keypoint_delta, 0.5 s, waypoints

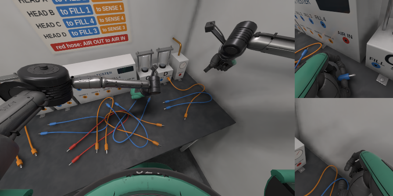R 303 299 420, -15 96 22, 82 -1 57, 13, tips 18 27 107, 17 67 108, 7 43 74, -10 40 66, -21 40 59. L -42 474 411, 14 92 36, 97 -6 -22, 1, tips 17 -35 106, 22 -57 108, 7 -44 63, -10 -41 56, -22 -41 51. Base. Head 0 47. Camera 1349, 0 78 63, 100 0 0

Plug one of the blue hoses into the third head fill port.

R500500500497500498504500503t500500500i500500500m500500500r500500500l500500500 L541498484503490521512496506t503484490i500515491m500499500r499498500l500500500 B500500500
